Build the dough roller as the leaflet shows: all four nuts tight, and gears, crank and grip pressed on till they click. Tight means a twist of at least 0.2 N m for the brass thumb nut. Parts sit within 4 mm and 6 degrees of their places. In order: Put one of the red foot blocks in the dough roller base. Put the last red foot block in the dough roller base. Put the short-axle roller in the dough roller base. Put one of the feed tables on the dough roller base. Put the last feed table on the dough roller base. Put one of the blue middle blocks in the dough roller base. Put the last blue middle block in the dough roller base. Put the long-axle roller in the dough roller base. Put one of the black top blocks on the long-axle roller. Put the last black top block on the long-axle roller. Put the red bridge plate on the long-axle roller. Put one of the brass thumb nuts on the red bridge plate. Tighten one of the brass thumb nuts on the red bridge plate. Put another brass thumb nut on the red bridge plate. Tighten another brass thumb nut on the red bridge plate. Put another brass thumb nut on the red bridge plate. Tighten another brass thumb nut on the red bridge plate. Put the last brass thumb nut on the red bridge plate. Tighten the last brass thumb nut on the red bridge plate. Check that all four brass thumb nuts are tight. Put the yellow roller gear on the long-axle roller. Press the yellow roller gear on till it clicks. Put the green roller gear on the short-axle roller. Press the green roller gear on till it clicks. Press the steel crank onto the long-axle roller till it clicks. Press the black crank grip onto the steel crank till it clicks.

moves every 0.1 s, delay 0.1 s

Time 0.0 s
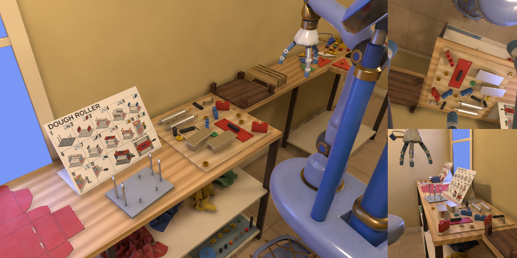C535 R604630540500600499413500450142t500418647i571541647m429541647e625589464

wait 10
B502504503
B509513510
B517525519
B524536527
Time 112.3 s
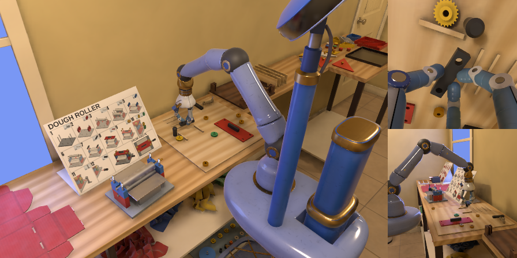C535 R487709560500600500450500587017t500480646i510509644m488509644e534610504

R483480450500469499500
R482485446500466498500
R480488445500464498500
R480488444500463498500
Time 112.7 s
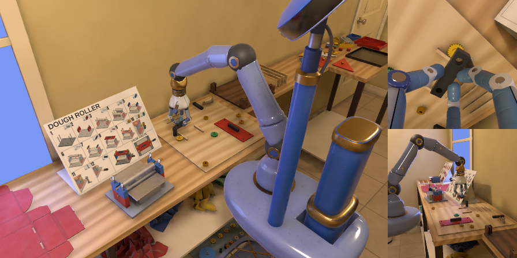C535 R480701540501600502418500558017t500480646i510509644m488509644e538603494

R481488445500464498500
R481488445500465498500
R480488444499465498500
R480488444499464497500
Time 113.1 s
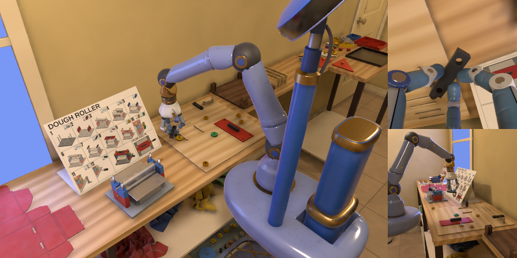C535 R472695516502600504400502507017t500480646i510509644m488509644e540599485

R480487444499464497500
R481488445500465498500
R482489448499467498500
R484491453499470498500
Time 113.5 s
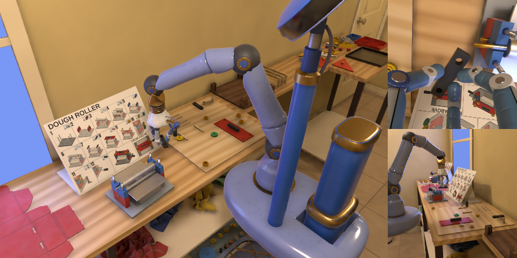C535 R464690492504600505411506455017t500480646i510509644m489509644e538599480

R488499465499477498500i499494499
R492505478500485499500
R496505489500493500500
R499502497499498500500i496495497
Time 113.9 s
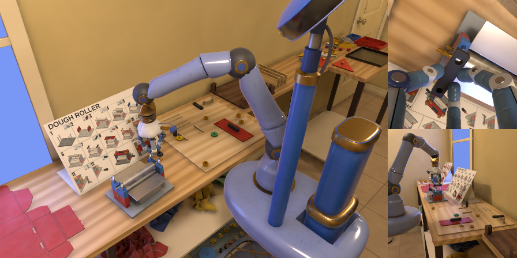C535 R459689477504600506432508427017t500480646i511509644m489509643e534601477

hold
hold
R500500500498502500500
R500501500496502501500
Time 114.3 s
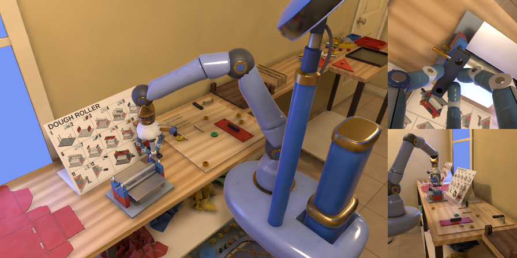C535 R459690476504600506433507426016t500480646i510509644m489509643e533601477

R500503500
R500504500499501500500
R500505500
R500505500
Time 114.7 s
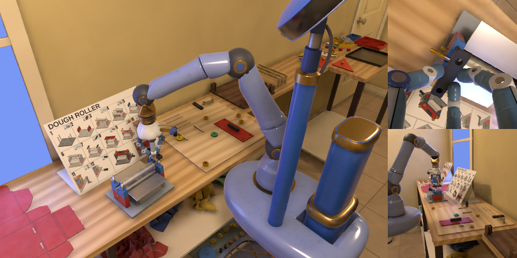C535 R459691476504600502432504427016t500480646i510509644m489509643e533601478

R500505500
R500505500
R500506500
R500508500
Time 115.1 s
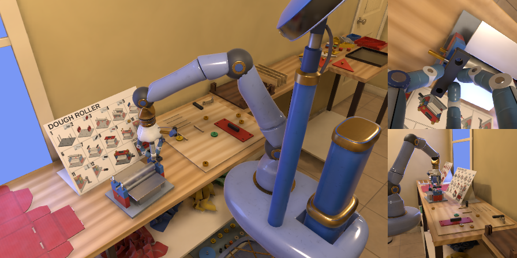C535 R458693476504600502432504427016t500480646i510509644m489509643e532602478

R501509500
R501508500
R500505500
hold
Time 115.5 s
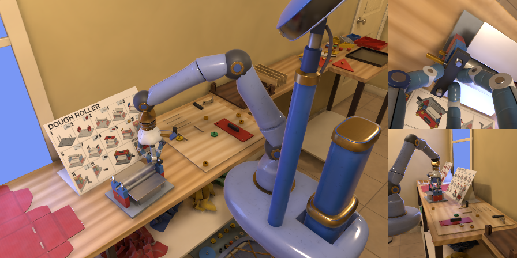C535 R459697476504600502432504427016t500480646i510509644m489509643e531602479

hold
hold
R500504500
R500508500
hold
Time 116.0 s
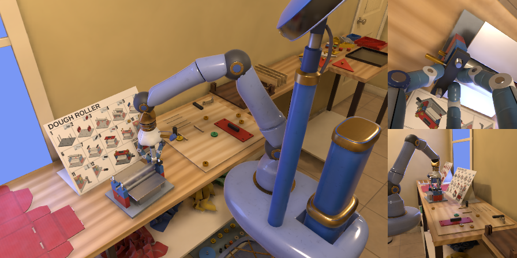C535 R458698476504600502432504427016t500480646i510509644m489509643e531603479

hold
R500502500t500506497i498496498m501496499
Rt500502499i499499500m500499500
R499503499t500499500i500501500m499500500
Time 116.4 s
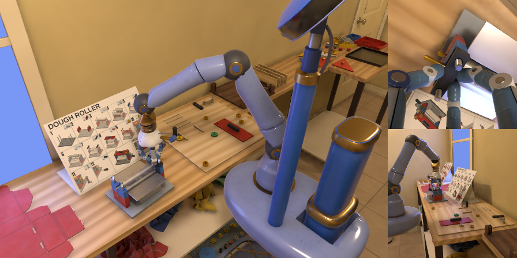C535 R458699476504600502432504427016t500479646i510509643m489509643e530603479

R498504497i501501500m499501500
R497505497t500499500i502502501m498502501
R496506496t500499499i503503501m497503501
Rt500497499i507506502m493506502
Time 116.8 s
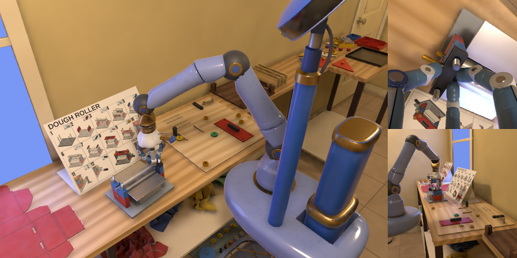C535 R458699475504600502431504427018t500476647i511507643m489507642e530603479

Rt500495499i512509503m487509504
R499503500t500495500i514510504m483511506
R502498501i510505503m485510506
R503485502t500500501i504501501m495502502
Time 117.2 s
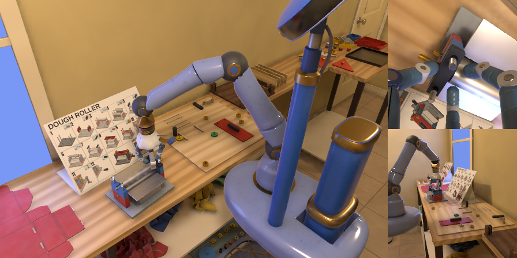C535 R457701474504600502432504427039t500470646i522515645m478514645e529604479

R502474502t500501500i500498500m501498500
R501469502t500502500
R502472502i499499500m503498499
R501482501
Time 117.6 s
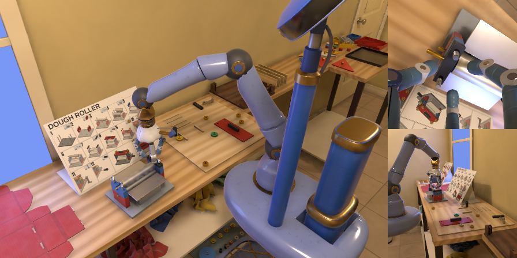C535 R458692475504600502432504427045t500470647i526515647m473516647e533601478

hold
hold
hold
R504501510500507500500t500498500i502501500m498501500
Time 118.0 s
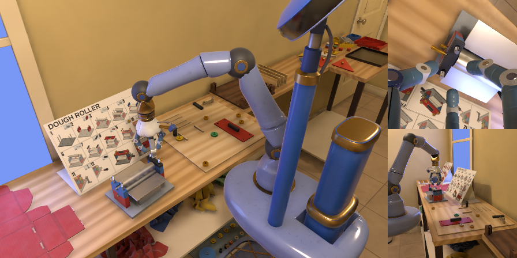C535 R458687475504600502432504427042t500471647i525515647m475515646e534601478

R508504523501515501500
R512506536501524502500
R516507546501531502500
R518509553502535501500
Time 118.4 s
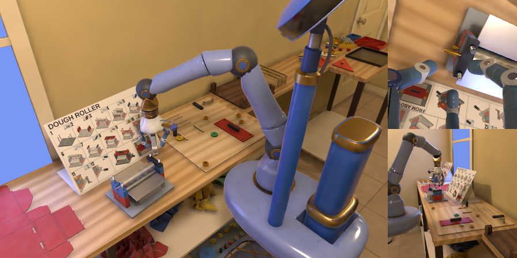C535 R461689484503600502418504443046t500469647i527516647m473516646e536600479

R519509556502537502500
R519509557502538502500
R520509557502538502500
R519510556501537502500
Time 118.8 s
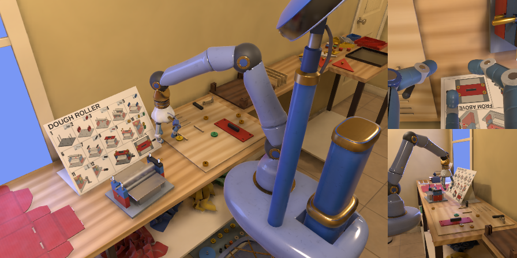C535 R469693508502600503400502494047t500469647i527516647m473516646e540599483

R520509556501538503500
R520509557502539503500
R519509557502538503500
R519510557501538503500
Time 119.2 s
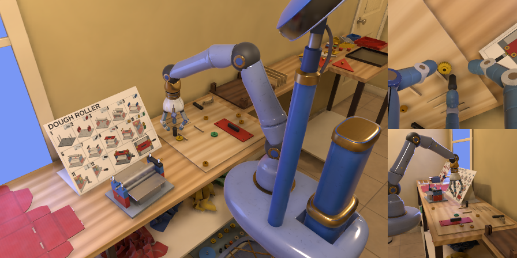C535 R477697532500600504413498549047t500469647i527516647m473516646e540601490

R519510556501537503500
R520509556501537503500
R520509557500538503500
R520510558500538503500
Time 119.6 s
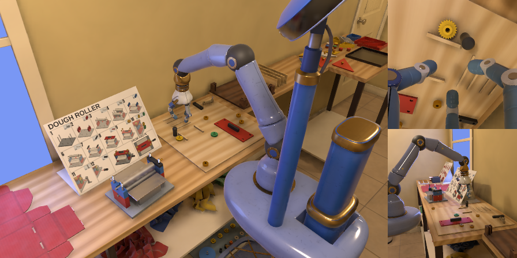C535 R484701557498600505453495588047t500469647i527516647m473516646e537606499

R519510557501538504500
R519510556501538504500
R519509556500537504500
R519510557500538504500
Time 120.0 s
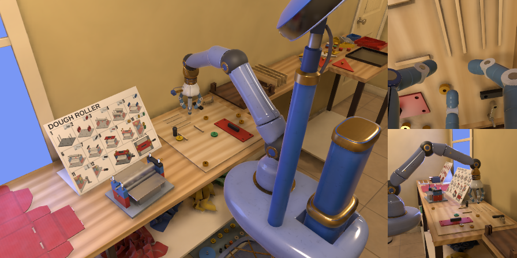C535 R492705582497600505509495599047t500469647i527516647m473516646e534616512

R518510556500537504500
R517509552500535504500
R516508548500532504500
R512506537500524503500
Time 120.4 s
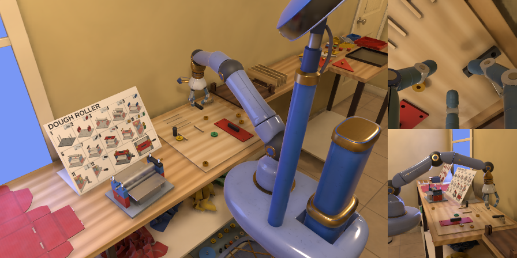C535 R500709605495600506560498580047t500469647i527516647m473516646e534633527

R507504524501515502500
R503502512501508501500
hold
hold
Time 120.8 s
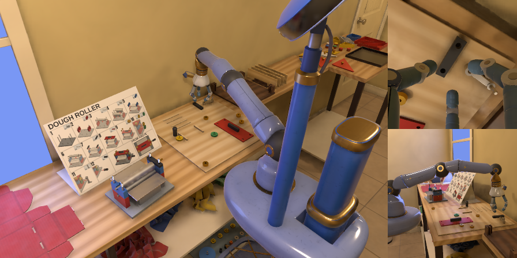C535 R504711617494600507579500562047t500469647i527516647m473516646e538647537

hold
R500508500
R500516499
R499520499
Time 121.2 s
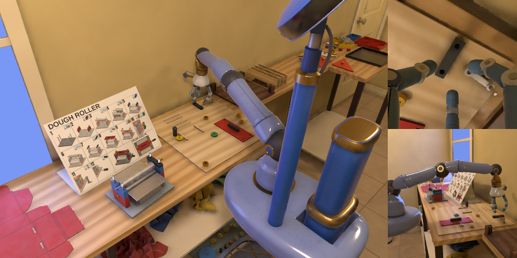C535 R504713617494600508579500562047t500469647i527516647m473516646e537647537

R499520499
R500517500
R500513500
R500507500
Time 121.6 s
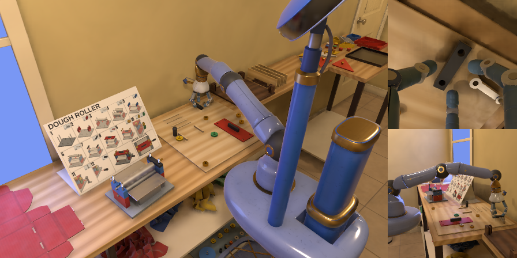C535 R504721617494600507579500562047t500469647i527516647m473516646e536649537

hold
hold
Rt500503500i498499500m501499501
Rt500509500i493496500m506496501
Rt500512500i490494500m509495501
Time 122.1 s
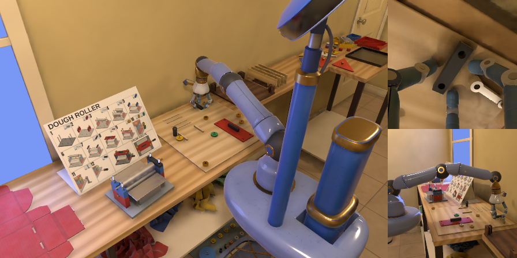C535 R504722617494600508579500562046t500469647i527516647m473516646e536649537

Rt500505500i491495500m509494500
Rt500504500i495497500m504497500
Rt500502499i499499499m501499499
Rt500506498i496497497m504497498
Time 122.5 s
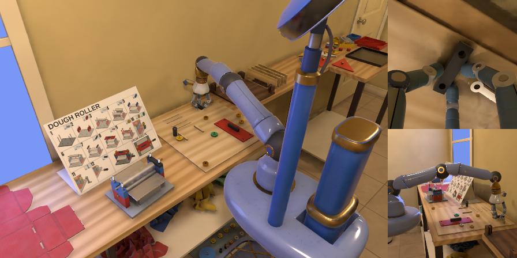C535 R504722617494600508579500562026t500478647i518511647m482511647e536649537

Rt500508497i491495496m508495496
Rt500509496i490494495m510494495
R500499500t500509496m508494496
Rt500510496i497494498m504494498
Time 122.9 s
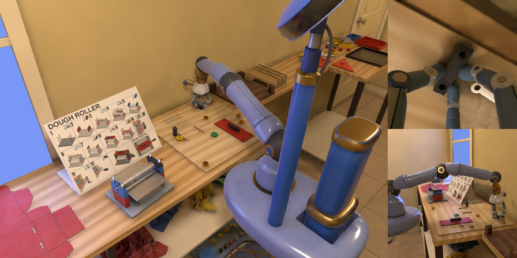C535 R504723617494600507579500562019t500480646i512510644m487510644e536649537

R500497500i499494499m501494499
R500495500i500493499
R500492500
R500490500
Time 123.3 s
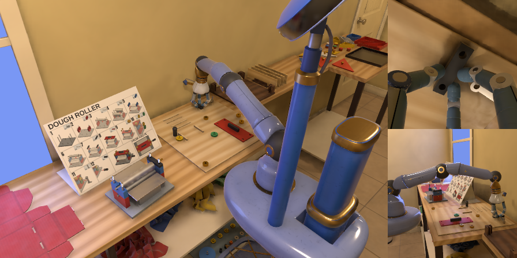C535 R504722617494600508579500562018t500480646i512510644m488510644e536649537

R500486500
R500483500m500493499
R501486500
R501492500
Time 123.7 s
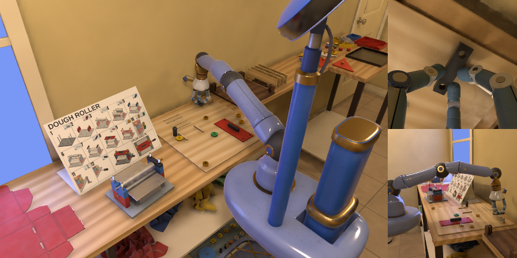C535 R503716617494600508579500562018t500480646i512509644m488510644e537647536

R500496500i501493499
hold
hold
Rt500511495i501493499m499493499
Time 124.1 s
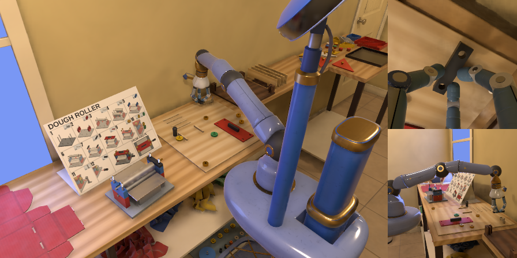C535 R504714617494600508579500562018t500480647i512509644m487509644e537647536

R500498499
R498488496
R496478490
R489473475
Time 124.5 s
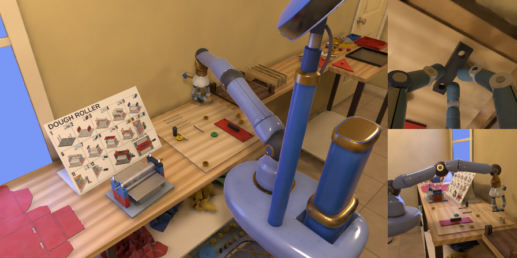C535 R503711616494600508579500562018t500480647i512509644m487509645e537646536

R483476460500499500500
R479481449
R478486445500499500500
R476488444499498500500
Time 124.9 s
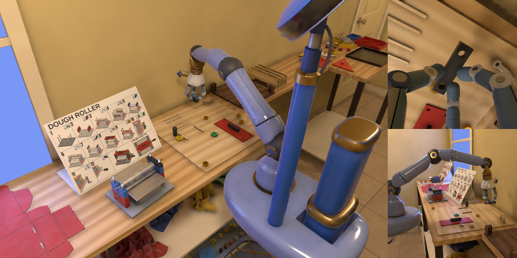C535 R496702598494599508578500563018t500480647i512509644m487509645e533627522

R476488443499498500500
R476488444499498500500
R476488444
R476488444499499500500
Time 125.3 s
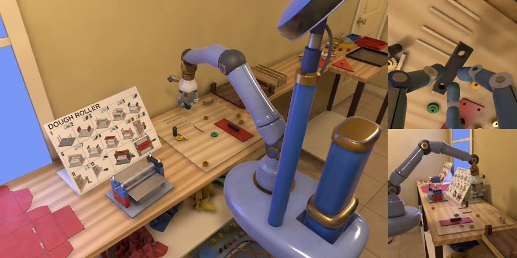C535 R486697574493599508576500565018t500480647i512509644m487509645e532612504

R476489444499498500500
R476489445
R476490445499498500500
R476491444
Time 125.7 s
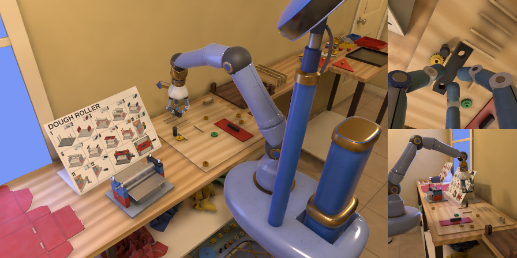C535 R476692550492599508575500566018t500480647i512509644m487509645e533604490

R476492444499498500500
R476493444
R475494443499499500500
R476495444499498500500
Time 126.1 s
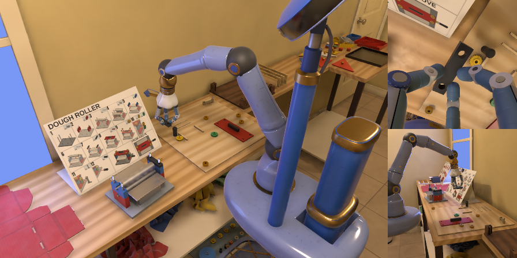C535 R466689525492599508573501568018t500480647i512509644m487509645e535600479

R476496444
R476498444499498500500
R476498444e492503479
R476498443500498500500
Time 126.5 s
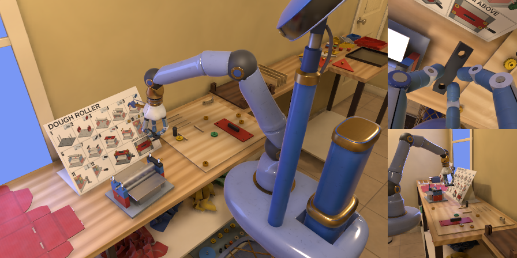C535 R456688501492599507571501570018t500480647i512509644m487509645e534600471

R476498443
R476499444499498501500
R475499443499498501500
R476498445
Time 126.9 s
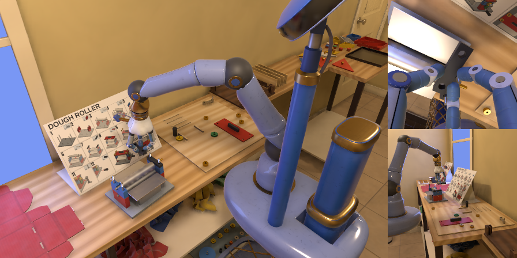C535 R446687477492599507570501572018t500480647i512509644m487509645e530602462

R476498444500498500500
R477499447
R480501453
R485505465499499501500
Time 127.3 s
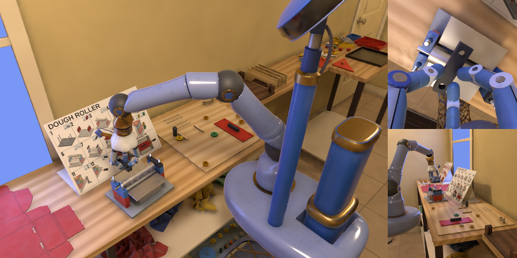C535 R436686453492599507568500573018t500480647i512509644m487509645e523608453

R491509478
R496506490
hold
hold
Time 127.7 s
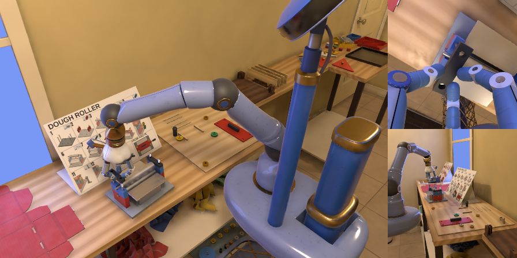C535 R433689445491599507568501574018t500480647i512509644m487509645e518612449

R500500501
hold
R500503500500499500500
R500506500501499500500
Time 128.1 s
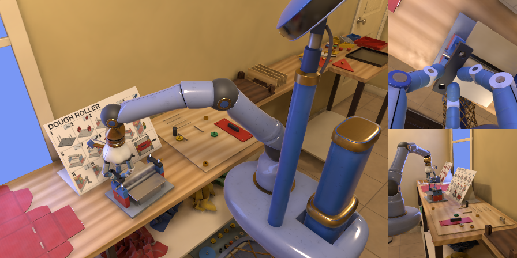C535 R433689445491599506568501574018t500480647i512509644m487509645e518612449

R500507500
R500506500
R500504500
R500505500
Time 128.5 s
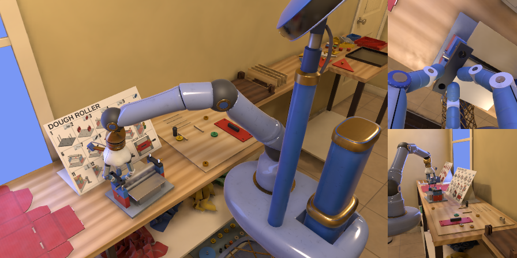C535 R433692445491599507567501574018t500480647i512509644m487509645e518613449

R500507500
R501508500
R501509501
R500508501
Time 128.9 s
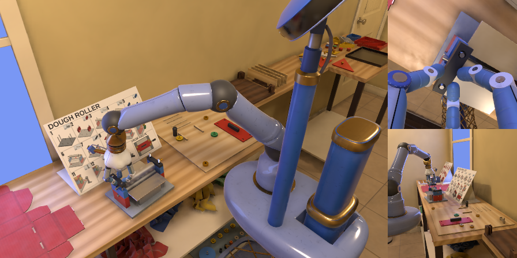C535 R433695445491599507567501574018t500480647i512509644m487509645e517613448

R500505500
hold
hold
hold
R500504500
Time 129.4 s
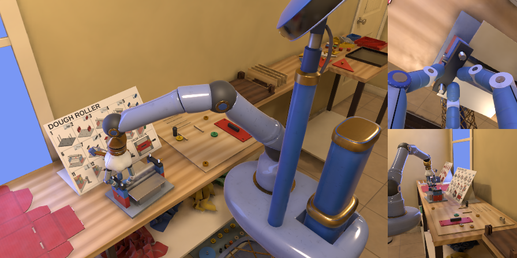C535 R433697445491599507567501574018t500480647i512509644m487509645e517614448

R500507500
R500506500
hold
hold
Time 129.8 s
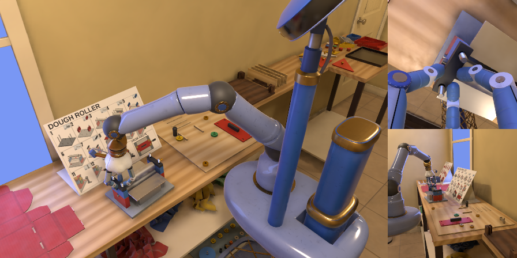C535 R433699445491599507567501574018t500480647i512509644m487509645e517614448

R501501501t500509496i501497500m500496499
Rt500503499i501498500m500498500
R502503502t500499500i501500500m499500500
R503504503t500499500i501501500m498501500
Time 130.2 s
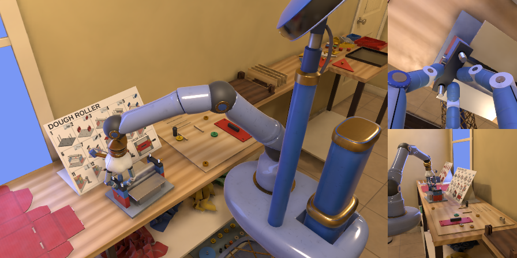C535 R433699445491599507567501574018t500479647i512508644m487509645e517614448

R503505503t500499500i503502501m498501500
R503506504t500499499i504504502m497502500
Rt500496499i510507504m494503501
R502504503t500494499i516511506m492504502
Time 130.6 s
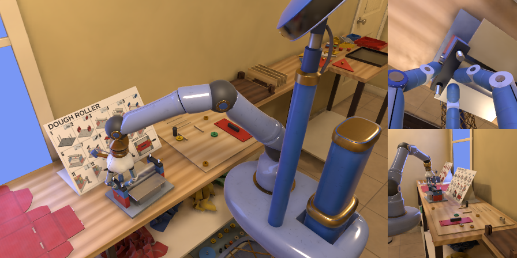C535 R434700446490599507567501574021t500474647i510505640m484510645e517614448

R500502501t500495499i520514507m492503501
R499499500t500498500i520515507m494502501
R498489499t500501500i517513505
R499475498i501501500
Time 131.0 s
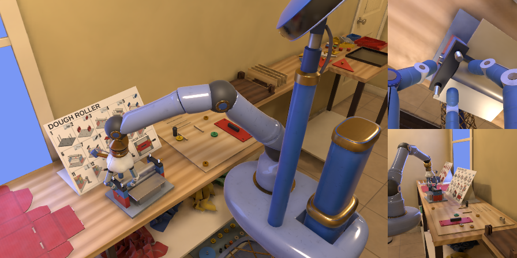C535 R434700446491599507567501574046t500469647i529518647m476514646e517614448

R500468499i495496499m499501500
R499470499i493495499
R499481500
hold
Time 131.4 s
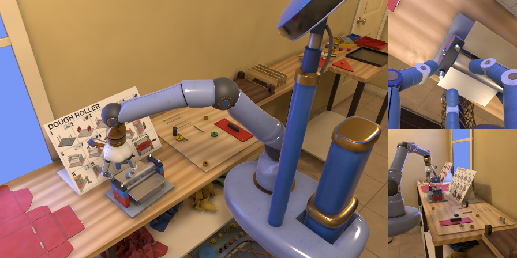C535 R433687445491599507567501574044t500470647i527516647m475515646e519612449

hold
hold
R508500507t500502500i497498499m502499500
R517500516t500505498i493496497m506496498
